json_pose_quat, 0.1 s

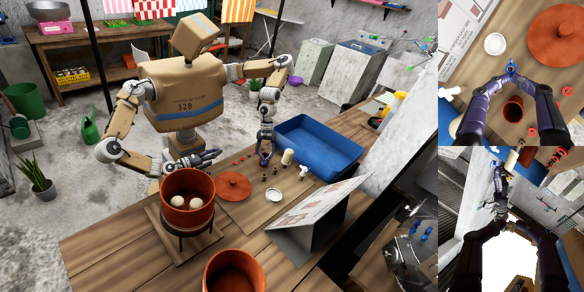R 364 -30 174, 14 98 16, -85 20 -48, 15, tips 0 -16 146, 0 15 147. L 488 169 134, 42 -22 -88, -73 -66 -18, 0, tips 0 7 145, 0 -7 146. Base. Camera 1002 -544 907, -59 48 -65, 57 82 9
{"right": {"position": [0.364, -0.030, 0.174], "rotation": [0.683, -0.534, 0.368, 0.336], "gripper": 0.015, "thumb": [0.000, -0.016, 0.146], "index": [0.000, 0.015, 0.147]}, "left": {"position": [0.488, 0.169, 0.134], "rotation": [0.012, 0.878, -0.410, 0.246], "gripper": 0.000, "thumb": [0.000, 0.007, 0.145], "index": [0.000, -0.007, 0.146]}, "base": [0.000, 0.000, 0.000]}

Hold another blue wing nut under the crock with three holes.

{"right": {"thumb": [0.000, -0.017, 0.146], "index": [0.000, 0.015, 0.146]}, "left": {"position": [0.449, 0.137, 0.161], "rotation": [-0.018, 0.803, -0.539, 0.254], "thumb": [0.000, -0.019, 0.129], "index": [0.000, 0.031, 0.118]}}
